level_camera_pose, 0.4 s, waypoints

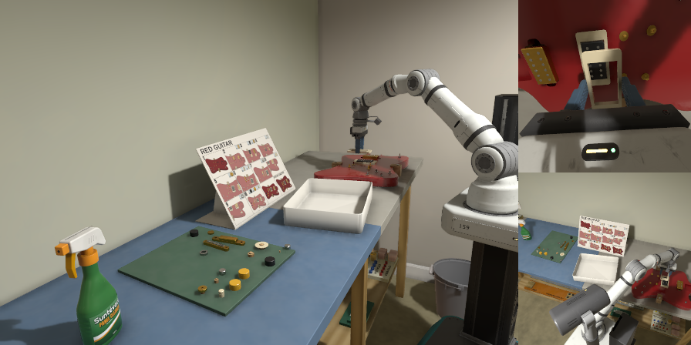R 480 383 1728, -1 100 0, -52 0 -85, 55. Base. Camera 501, -1 26 96, 100 5 0
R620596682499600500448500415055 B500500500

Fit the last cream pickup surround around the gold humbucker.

R620596682500600500448500414050 B441499489
